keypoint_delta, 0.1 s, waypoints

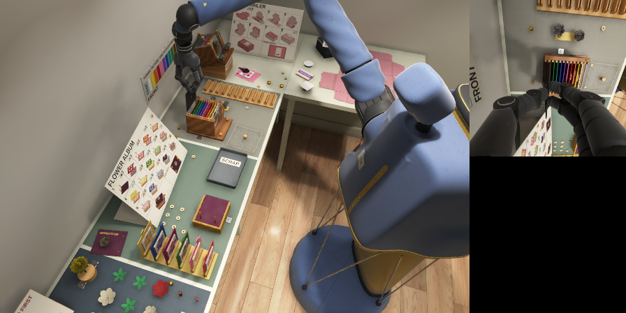R -189 980 1165, 3 100 -8, 95 -5 -30, 0, tips 0 -9 176, 15 9 178, -15 10 177. Base. Camera 1204, 1 78 62, 100 -1 0

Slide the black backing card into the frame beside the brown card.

R501508501t500515492i500488494m500487495 B500500500
